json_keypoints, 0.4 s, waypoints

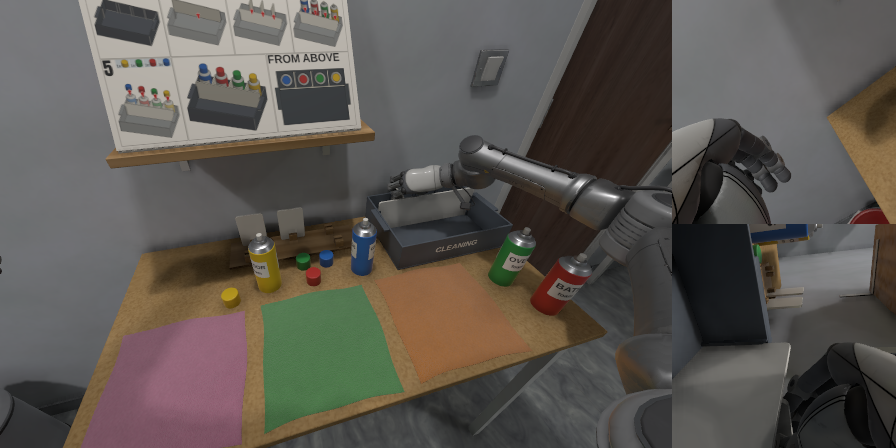R 783 -392 106, 76 13 -64, -3 99 17, 0, tips 18 44 132, 25 58 134, 7 61 135, -11 57 131. L 488 397 249, -3 14 -99, -99 -15 1, 69, tips 12 -8 134, 25 -93 135, 6 -93 135, -11 -94 131. Base. Head -15 38. Camera 138 -23 545, 76 -20 -62, -26 -97 0
{"right": {"points": [692.0, -407.9, 182.4, 783.2, -402.1, 104.0, 782.7, -382.4, 107.4], "thumb": [17.7, 44.3, 132.5], "index": [25.2, 58.5, 133.8], "middle": [6.5, 61.1, 134.8], "ring": [-11.0, 57.2, 131.4]}, "left": {"points": [491.7, 380.2, 367.9, 444.5, 390.2, 249.4, 532.4, 403.3, 248.8], "thumb": [11.6, -8.2, 134.0], "index": [24.6, -93.1, 135.0], "middle": [6.3, -93.5, 135.3], "ring": [-11.2, -93.7, 131.1]}, "base": [0.0, 0.0, 0.000], "head": [-0.262, 0.663]}

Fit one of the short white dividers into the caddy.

{"right": {"points": [691.9, -408.0, 175.8, 783.2, -402.2, 97.5, 782.7, -382.5, 100.9], "thumb": [17.7, 55.3, 128.5], "index": [23.2, 50.4, 130.8], "middle": [6.5, 56.0, 132.8], "ring": [-11.0, 57.3, 131.5]}, "left": {"points": [491.7, 380.4, 367.7, 444.4, 390.1, 249.2, 532.6, 403.3, 248.6], "thumb": [11.9, -7.7, 134.0], "index": [24.6, -93.0, 135.0], "middle": [6.3, -93.0, 135.4], "ring": [-11.1, -93.6, 131.1]}, "base": [0.0, 0.1, 0.000]}
